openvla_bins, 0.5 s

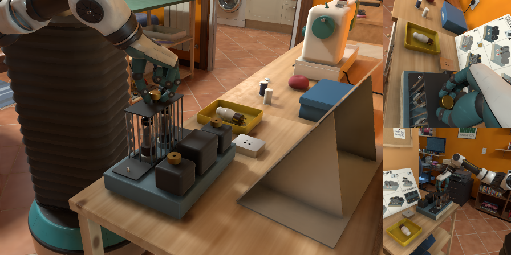R -75 -65 724, -4 87 50, 89 -19 41, 15, tips 15 31 124, 24 60 126, 6 62 125, -10 43 56, -22 42 51. Base. Camera 1239, 2 -88 -47

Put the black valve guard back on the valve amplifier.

128 130 129 128 128 128 52 127 110 133 130 140 131 128 137 131 128 128 128 128 128 128 128 128 128
